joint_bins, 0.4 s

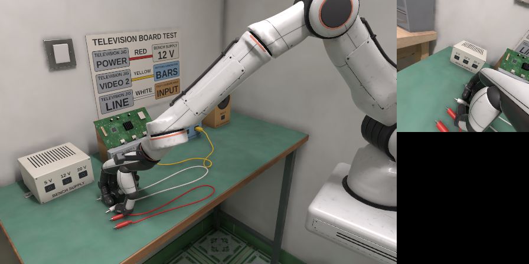R joints -42 34 100 -66 22 99, 607 457 0, 1 26 -97, 100 -5 0, 7, tips 24 46 154, 25 87 157, 9 62 104, -14 58 92, -31 57 83. Torso joints 464. Base. Camera 45 789 508, 57 -71 -41, -78 -63 0

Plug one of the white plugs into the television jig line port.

128 129 128 124 127 132 12 128 128 128 128 128 128 128 128 129 128 128 128 128 127 129 128 128 128 128
